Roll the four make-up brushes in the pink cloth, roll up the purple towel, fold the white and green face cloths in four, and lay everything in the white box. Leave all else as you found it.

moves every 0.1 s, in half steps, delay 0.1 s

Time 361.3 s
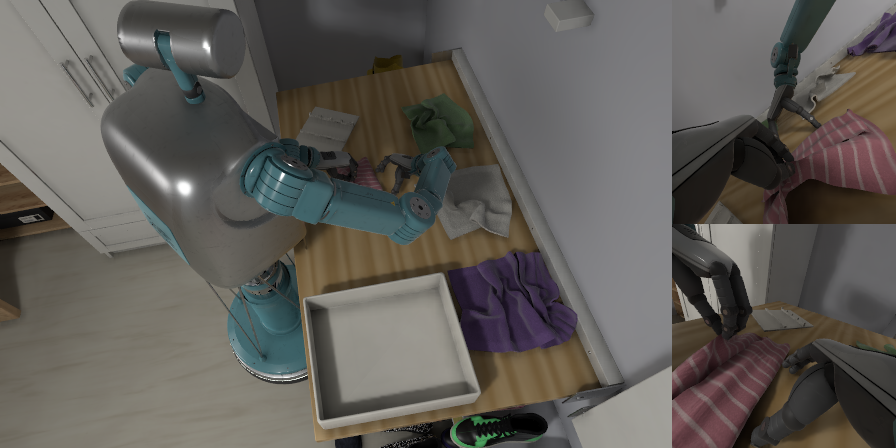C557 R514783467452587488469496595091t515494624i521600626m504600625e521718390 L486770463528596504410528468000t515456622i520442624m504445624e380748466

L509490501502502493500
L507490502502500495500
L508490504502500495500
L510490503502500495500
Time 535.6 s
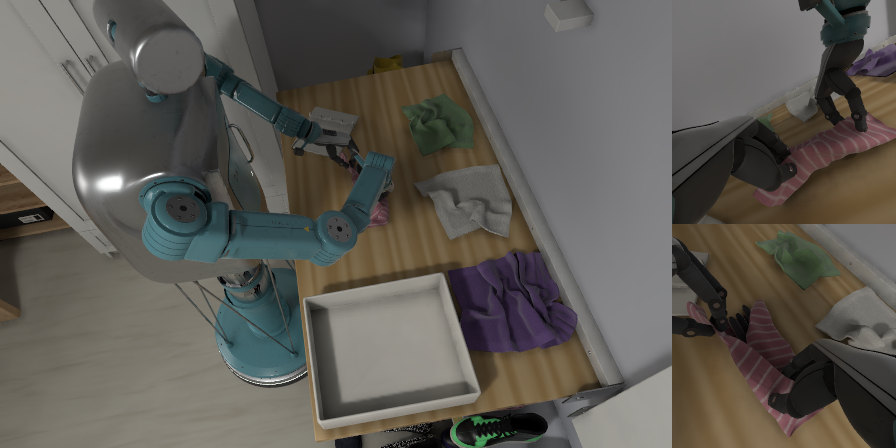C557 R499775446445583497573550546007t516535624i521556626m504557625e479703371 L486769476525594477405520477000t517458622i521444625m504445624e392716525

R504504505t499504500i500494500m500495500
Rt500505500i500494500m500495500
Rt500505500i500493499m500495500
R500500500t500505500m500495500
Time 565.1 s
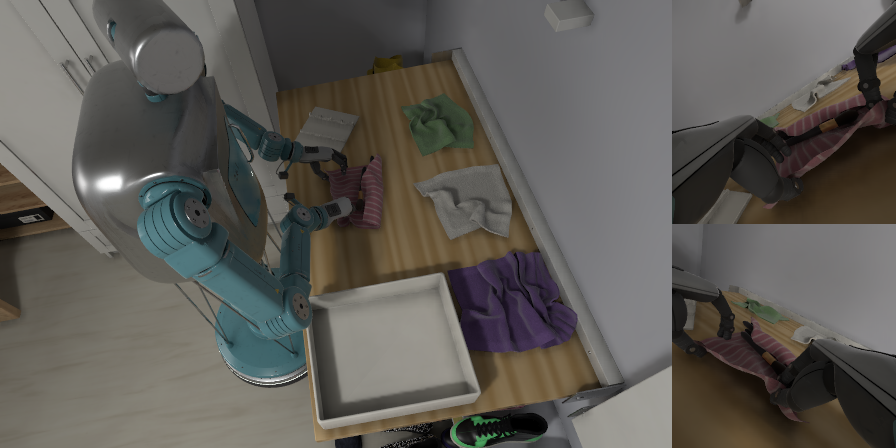C557 R479781440505591541594481530000t514538625i521548625m505550624e453726341 L475781476540591489410537477034t515478624i521429625m504429625e376722513

L498500501499498498500t500496500m500504500
L497500499499500496500t500496500m500502500
L497502499501500496500t499500500m500501500
L497502499t500497500i500504500m500504500
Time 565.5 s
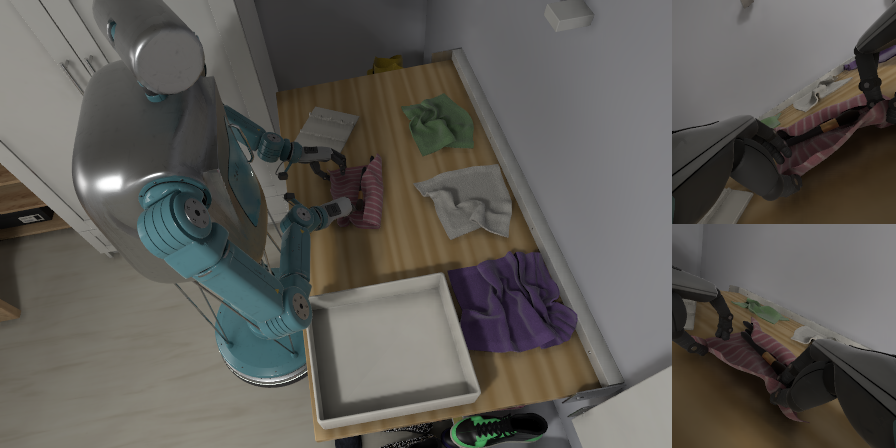C557 R479781440505591541594481530000t514538625i521548625m505550624e453726341 L475781476542590490411539476026t515473624i521432625m504431625e375722512

L496502499501498497500t500497500
Li500504500m500504500
L496502499501500497500t500497500i500504500m500505500
L497500497t500497500i500504500
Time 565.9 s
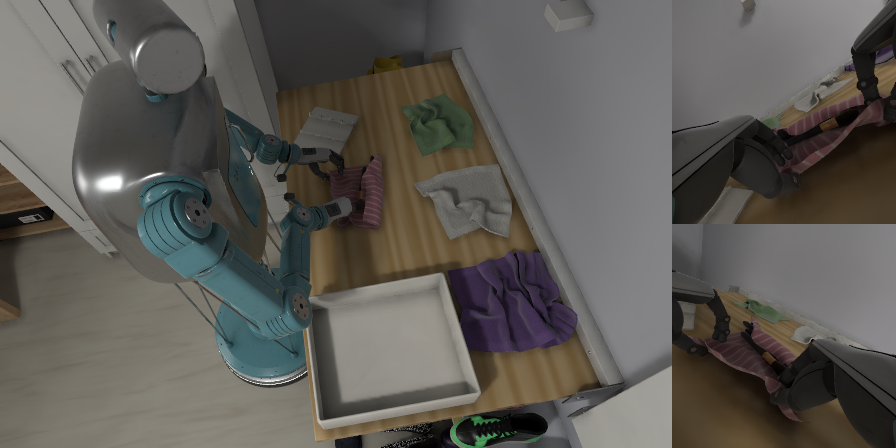C557 R479781440505591541594481530000t514538625i521548625m505550624e453726341 L474781476543590491412540476020t515471624i521436625m504436625e373722511

L495502498499500498500t500497500i500504500m500505500
L496502499499498498500t500497500i500504500m500505500
L496502499501498497500t500497500i500504500m500505500
L495502498501500497500t500497500i500504500m500505500
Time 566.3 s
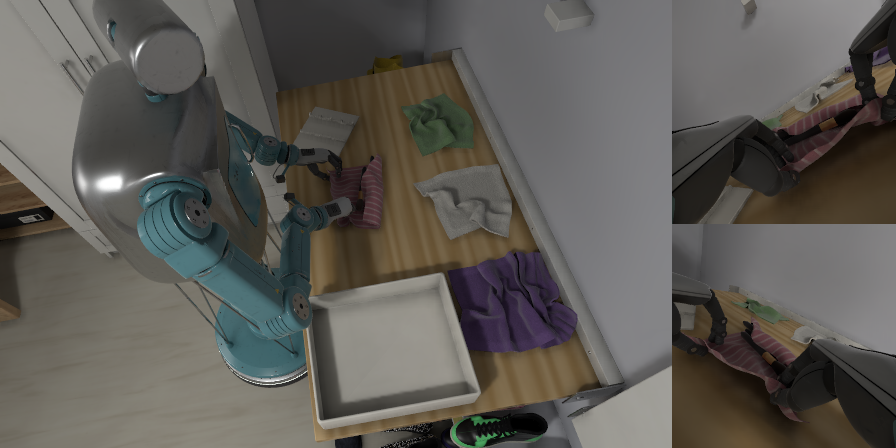C557 R479781440505591541594481530000t514538625i521548625m505550624e453726341 L473782476545589491413542475010t516467624i521442625m504442625e372722509

Lt500496500i500504500m500505500
L497502499499500498500i500504500m500505500
Lt499496500i500505500m500505500
Lt499496500i500505500m500505500
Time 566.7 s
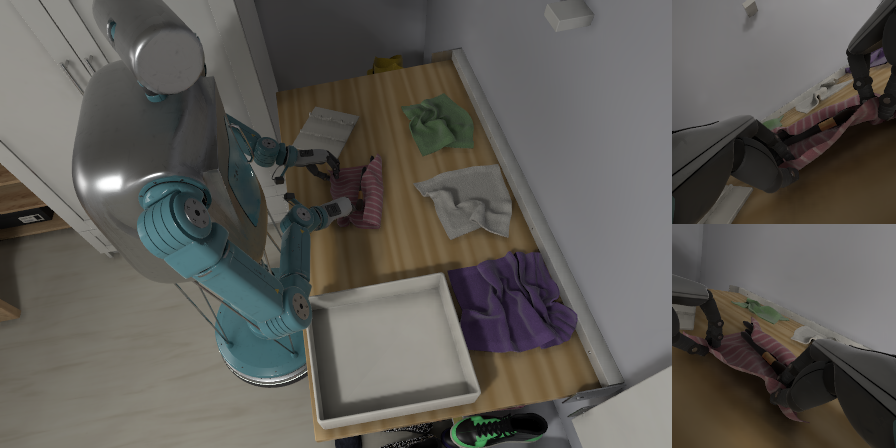C557 R479781440505591541594481530000t514538625i521548625m505550624e453726341 L473782475546588491413543476001t516463624i521446625m504448625e371722508

Lt500496500i500505500m500505500
Lt500495500i500506499
Lt500496499i500504499m500502499
Lt501487496i499509497m500505497
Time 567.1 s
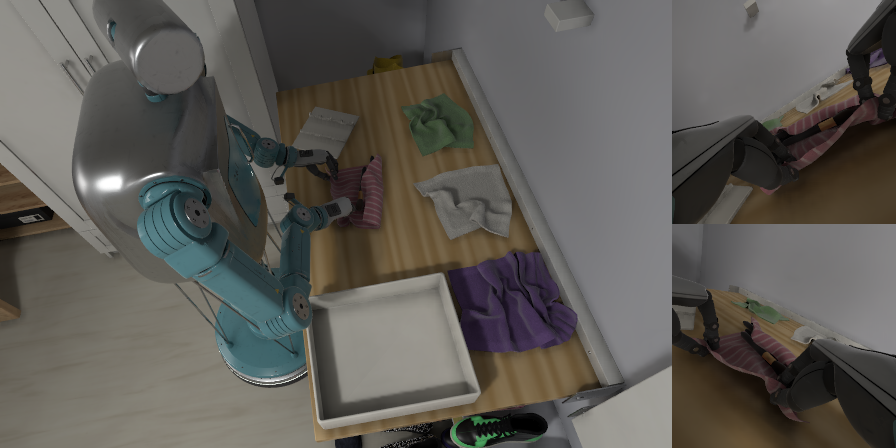C557 R479781440505591541594481530000t514538625i521548625m505550624e453726341 L473782476546588491413543476000t515464626i522448626m504451627e371722508

Lt502480493i498513495m501508496
Lt502475490i498516493m501510495
Lt502476491
hold
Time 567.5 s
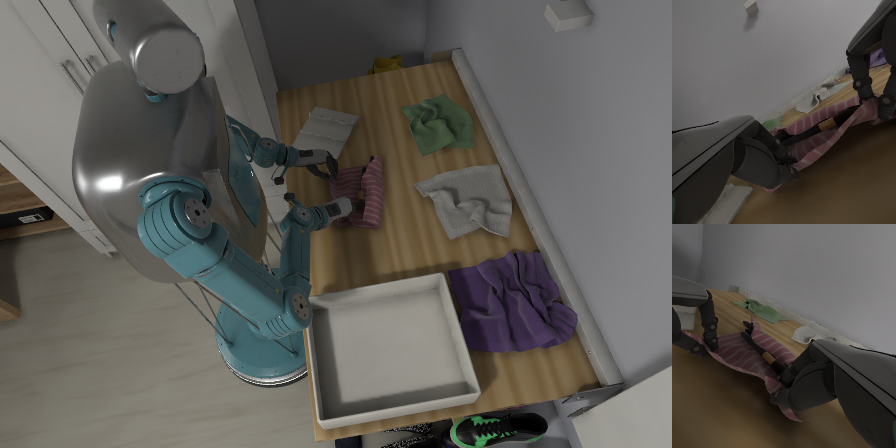C557 R479781440505591541594481530000t514538625i521548625m505550624e453726341 L473782476546588491413543476000t514463625i518449626m504452626e371722508

hold
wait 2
R501496502 L501494502
R503490501498502501500 L503486501499500503500
R505482502496502501500 L507480502499502504500
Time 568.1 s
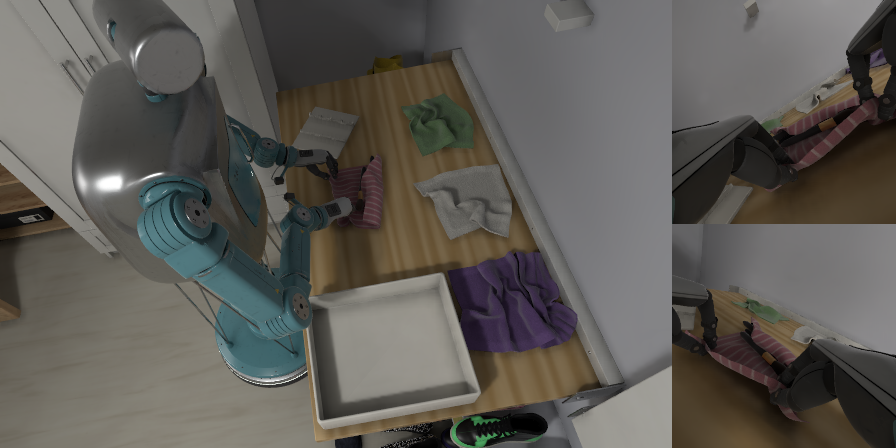C557 R480780440505591541594481529000t514538625i521548625m505550624e453725342 L473781476546588491413542475000t514463625i517449626m504452626e371722509

R508480504496502501500 L510474503500502506500
R508480506496502501500 L512472504498502507500
R510480505496502501500 L512474504498502507500
R511482502494502502500e520490508 L514476503499502509500
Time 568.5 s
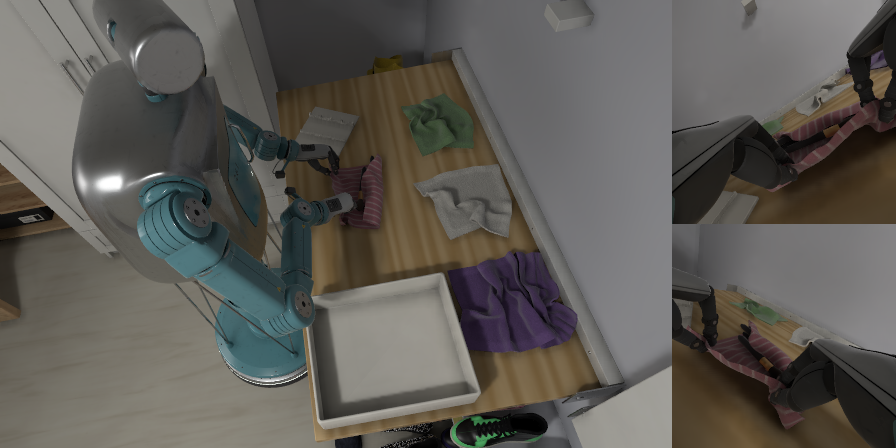C557 R481776441505592538594483528000t514538625i521548625m505550624e455725343 L475776476541590490411538477000t514463625i517449626m504452626e375720515

R511484502 L516476503497502510500
R514486503497500503500 L518476504497502510500
R514488503497500503500 L521478505498502511500
R517486505495502504500 L523478505496502512500
